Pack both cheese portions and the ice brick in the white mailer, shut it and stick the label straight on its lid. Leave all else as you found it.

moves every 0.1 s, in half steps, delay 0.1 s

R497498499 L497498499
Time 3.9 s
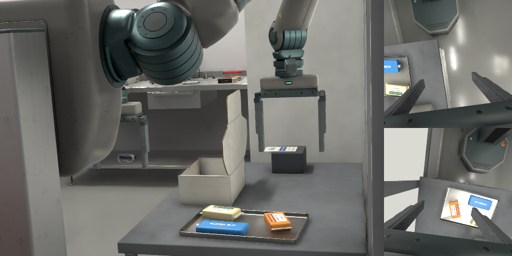C510 R551578587500600500403500526128e563447531 L443594635500600500403500525128e358523627

B500501499
B501505495
B503511489
B505518483
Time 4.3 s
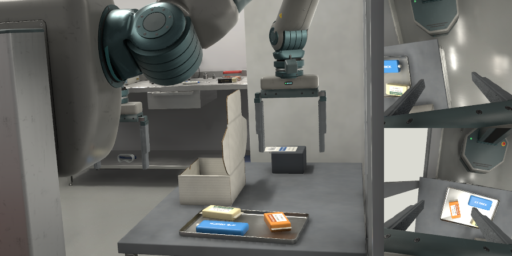C510 R551579586500600500404500527128e561448530 L444594635500600500404500527128e359523629

B507523477
B509528472
B510534467
B511539462
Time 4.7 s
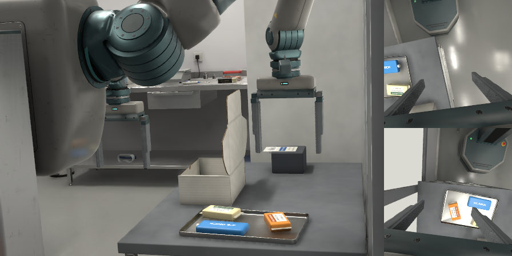C510 R548578583500600500406500533128e557448527 L444594639500600500406500533128e359523636

B513543457
B515548452
B517553448
B518556443
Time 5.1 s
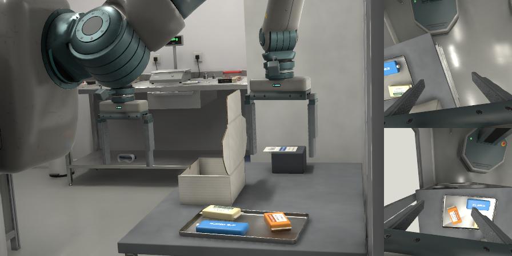C510 R543578577500600500411500545128e545448520 L447594645500600500411500545128e362523653

B520559440
R497498499 B521563437
B522566434
B523569431
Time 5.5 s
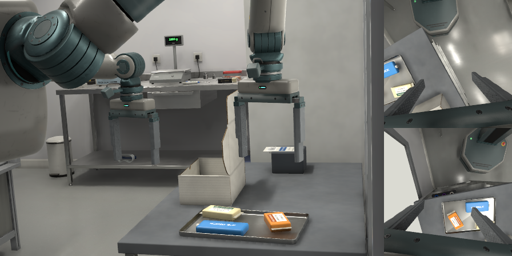C510 R535579569500600500420500560128e528448514 L453594654500600500420500559128e370523675

B524571429
B524572428
B525573427
B525574426
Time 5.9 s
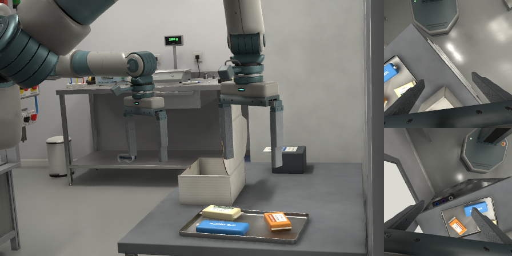C510 R524578563500600500433500575128e506448509 L460594662500600500433500574128e383523699

B525574425
B525574425
B525574425
B525573426
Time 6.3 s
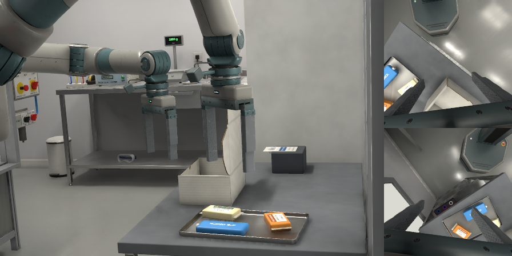C510 R509578558500600500453500588128e476448511 L471594669500600500453500588128e408523726

B524571428
B524569431
B523567433
B522565435
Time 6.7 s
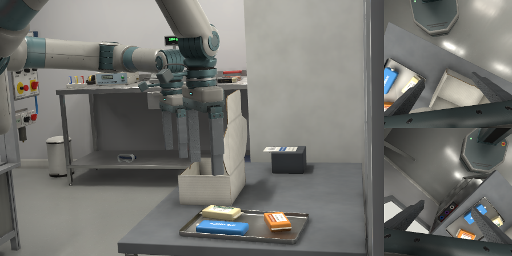C510 R498578557500600500469500595128e460448515 L481594673500600500469500595128e426523738

B520562438
B518558441
B517554445
B516550450
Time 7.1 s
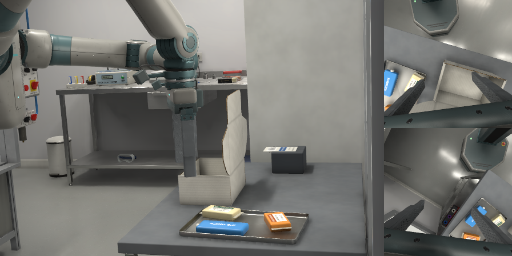C510 R486578558500600500489500599128e438448525 L491594675500600500488500599128e453523751

B515546455
B513542459
B511537463
B509531469
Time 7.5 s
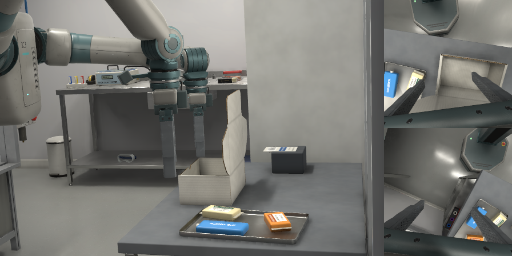C510 R480578559500600500499500600128e429448532 L498594676500600500499500600128e466523755

B507525475
B506520480
B504515485
B502509491
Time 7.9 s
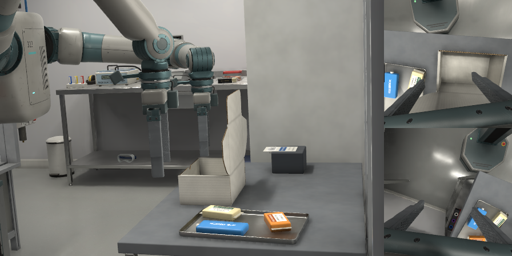C510 R475578561500600500506500600128e423448537 L501594675500600500506500600128e476523757

hold
hold
hold
hold
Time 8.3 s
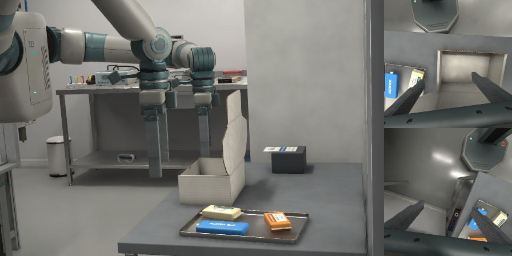C510 R474578561500600500507500600128e421448538 L502594675500600500507500600128e478523757

hold
hold
hold
L496498502
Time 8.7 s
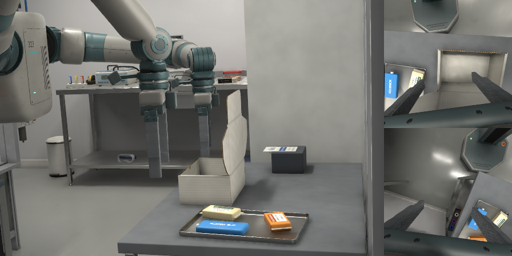C510 R475578561500600500507500600128e421448538 L502594675500600500507500600128e478523757

hold
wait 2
R486488502513518494493e455524450 L499486516498512496489
R473480499525536488486e407538412 L500470529495524494474
R462472498540554482500e365550388 L500454544491536491500
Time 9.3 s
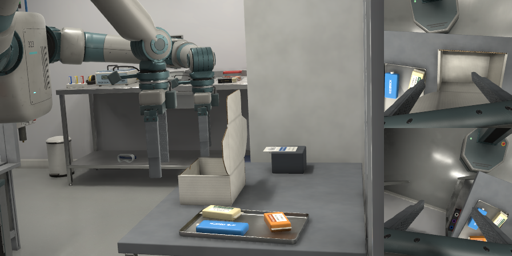C510 R474578561500600501508499600128e420448537 L502594675500600500508500600117e478523757

R457466498546564479478e349554391 L496442550491544489484
R458464499550568479500e343560402 L497438556490548487500
R464464503552570483493e345568415 L500438562490552487485
R469468503552568485500e351572429 L503438565490552487500
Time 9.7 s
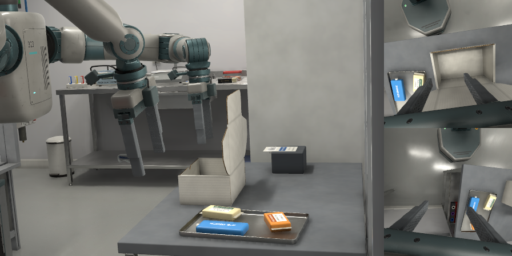C510 R469574559514597521537476590106e398455520 L502586682505600495529503596086e475519768

R474468505554568489493e360570443 L503440565490552487485
R476470506555568490500 L505444564490552487500
R478470505558568491492 L505448564489552485484
R479472507556568492500 L509452564489552485500
